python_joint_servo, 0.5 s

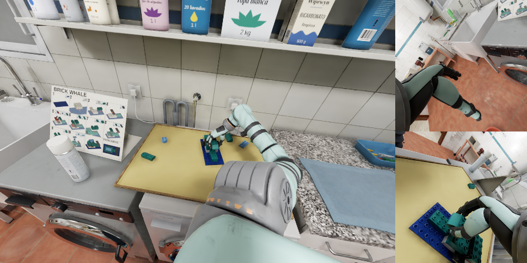R joints -30 49 55 90 129 -110 -33, 176 -618 933, 0 0 -100, 85 52 1, 27, tips 13 19 104, 20 58 106, 6 58 105. L joints 76 55 -53 106 90 -105 96, 540 149 1095, 0 0 -100, -100 0 0, 81, tips 13 10 103, 18 -89 104, 3 -90 105. Torso joints 290. Base. Head -66 36. Camera 68 -81 1432, 28 -74 -61, -91 -41 7
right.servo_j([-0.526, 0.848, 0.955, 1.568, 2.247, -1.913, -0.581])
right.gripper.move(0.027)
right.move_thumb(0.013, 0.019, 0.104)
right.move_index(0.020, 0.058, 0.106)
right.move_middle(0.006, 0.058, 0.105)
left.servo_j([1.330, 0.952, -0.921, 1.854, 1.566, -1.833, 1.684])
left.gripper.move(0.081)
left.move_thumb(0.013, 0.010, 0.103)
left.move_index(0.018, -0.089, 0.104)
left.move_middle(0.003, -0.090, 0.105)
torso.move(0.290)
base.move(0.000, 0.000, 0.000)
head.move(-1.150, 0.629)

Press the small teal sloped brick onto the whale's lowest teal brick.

right.servo_j([-0.495, 0.816, 0.923, 1.528, 2.206, -1.887, -0.596])
right.gripper.move(0.012)
right.move_thumb(0.014, 0.033, 0.101)
right.move_index(0.019, 0.050, 0.104)
right.move_middle(0.005, 0.051, 0.103)
